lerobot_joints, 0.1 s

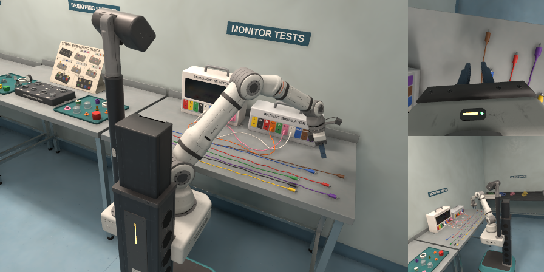R joints 43 33 84 -20 45 48, 513 -496 902, 7 -41 -91, -98 -19 1, 25. Torso joints 351. Base. Camera -748 -417 1557, 82 32 -47, 40 -91 7
{"j1.pos": 42.9, "j2.pos": 32.7, "j3.pos": 83.8, "j4.pos": -20.3, "j5.pos": 45.4, "j6.pos": 48.0, "grip.pos": 22, "t1.pos": 350.7, "forward.pos": 0.0, "left.pos": 0.0, "turn_left.pos": 0.0}

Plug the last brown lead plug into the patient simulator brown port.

{"j1.pos": 46.0, "j2.pos": 37.8, "j3.pos": 77.1, "j4.pos": -21.9, "j5.pos": 48.0, "j6.pos": 52.6, "grip.pos": 22, "t1.pos": 350.7, "forward.pos": 0.1, "left.pos": 0.0, "turn_left.pos": 0.0}
